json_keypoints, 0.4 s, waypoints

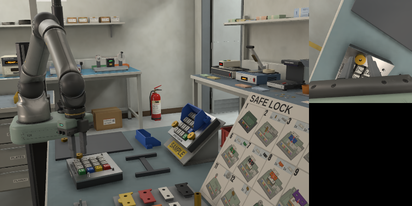R 598 163 52, 0 0 -100, -59 81 0, 31. Base. Camera 1634 119 428, -94 28 -21, 29 96 -3
{"arm": {"points": [597.7, 163.4, 172.4, 613.0, 142.8, 52.4, 582.8, 184.1, 52.4]}, "base": [0.0, 0.0, 0.000]}

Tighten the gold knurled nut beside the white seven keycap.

{"arm": {"points": [597.9, 163.1, 172.6, 623.6, 162.4, 52.6, 572.4, 164.0, 52.5]}, "base": [0.0, 0.1, 0.000]}
